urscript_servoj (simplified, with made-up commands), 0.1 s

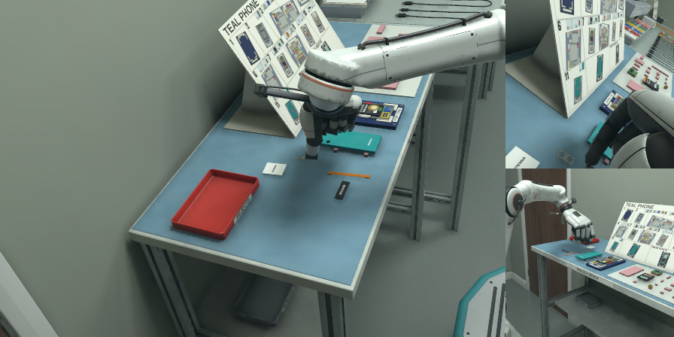R joints -31 20 74 -74 112 77, 637 177 45, 16 4 -99, 19 -98 0, 0, tips 25 52 155, 26 80 157, 9 65 89, -15 61 79, -31 60 72. Torso joints 281. Base. Camera 300 976 710, 41 -66 -63, -90 -41 -15
servoj([-0.5417, 0.3485, 1.2838, -1.2920, 1.9535, 1.3524])
rq_move(255)
set_thumb([0.025, 0.052, 0.155])
set_index([0.026, 0.080, 0.157])
set_middle([0.009, 0.065, 0.089])
set_ring([-0.015, 0.061, 0.079])
set_little([-0.031, 0.060, 0.072])
set_torso([0.281])
set_base([0.000, 0.000, 0.0000])

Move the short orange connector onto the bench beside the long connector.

servoj([-0.5728, 0.3715, 1.3265, -1.2555, 1.8704, 1.4353])
set_thumb([0.025, 0.060, 0.151])
set_index([0.027, 0.074, 0.154])
set_little([-0.030, 0.059, 0.073])
set_base([0.000, 0.000, 0.0004])
